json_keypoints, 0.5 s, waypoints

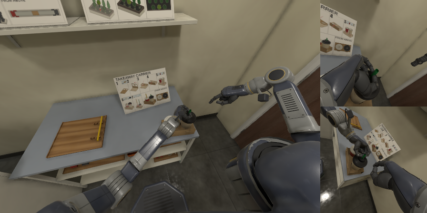R 410 -451 283, 0 0 -100, 72 69 0, 0, tips 33 78 95, 29 110 122, 6 40 64, -10 37 59, -22 37 55. L 468 -307 189, 2 -91 -42, -100 0 -4, 3, tips 18 -33 106, 19 -59 107, 6 -44 66, -10 -42 58, -21 -40 53. Base. Camera 109 -22 720, 64 -16 -75, -24 -97 0
{"right": {"points": [409.8, -450.7, 403.0, 402.4, -457.6, 283.0, 416.8, -443.8, 283.0], "thumb": [33.2, 77.7, 94.6], "index": [28.8, 109.9, 121.6], "middle": [5.6, 40.1, 63.6], "ring": [-9.5, 37.4, 59.1], "little": [-21.8, 37.3, 54.8]}, "left": {"points": [466.2, -197.8, 239.3, 456.8, -306.9, 188.8, 480.0, -306.9, 189.7], "thumb": [17.9, -33.3, 106.3], "index": [18.9, -59.2, 106.9], "middle": [6.4, -43.9, 65.8], "ring": [-9.8, -41.7, 58.5], "little": [-21.2, -40.5, 53.1]}, "base": [0.0, 0.0, 0.000]}

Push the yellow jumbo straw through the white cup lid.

{"right": {"points": [409.5, -450.5, 403.2, 402.1, -457.6, 283.3, 416.5, -443.8, 283.2], "thumb": [33.1, 77.7, 95.3], "index": [28.7, 109.4, 121.4], "middle": [5.6, 40.1, 63.5], "ring": [-9.5, 37.5, 59.2], "little": [-21.5, 37.4, 55.1]}, "left": {"points": [469.4, -166.7, 257.7, 449.7, -274.6, 205.0, 489.2, -275.5, 207.0], "thumb": [16.9, -23.3, 106.3], "index": [16.9, -71.2, 107.9], "middle": [6.4, -43.7, 73.3], "ring": [-9.8, -41.7, 62.7], "little": [-21.5, -40.1, 56.4]}, "base": [0.0, -0.2, 0.000]}
